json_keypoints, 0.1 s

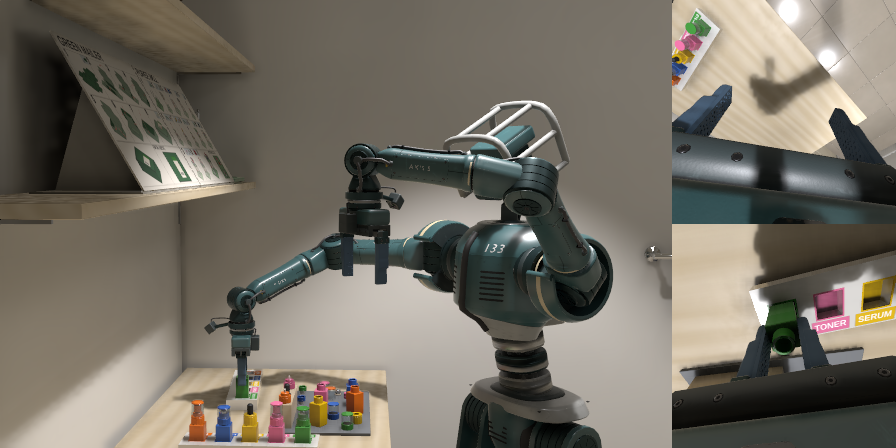R 477 -508 935, -1 -1 -100, -43 -90 1, 30. L 488 130 1289, 0 0 -100, 0 100 0, 110. Base. Camera 1217 1366 1485, -48 -88 -7, -88 48 0
{"right": {"points": [478.4, -506.5, 1055.1, 488.0, -485.0, 934.8, 466.4, -530.4, 935.4]}, "left": {"points": [488.4, 129.6, 1408.7, 488.4, 194.5, 1288.6, 488.3, 64.5, 1288.7]}, "base": [0.0, 0.0, 0.000]}

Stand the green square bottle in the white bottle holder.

{"right": {"points": [478.4, -506.5, 1050.1, 487.1, -487.0, 929.8, 467.3, -528.4, 930.4]}, "left": {"points": [488.4, 129.7, 1408.7, 488.4, 194.6, 1288.7, 488.3, 64.6, 1288.7]}, "base": [-0.1, 0.1, 0.000]}
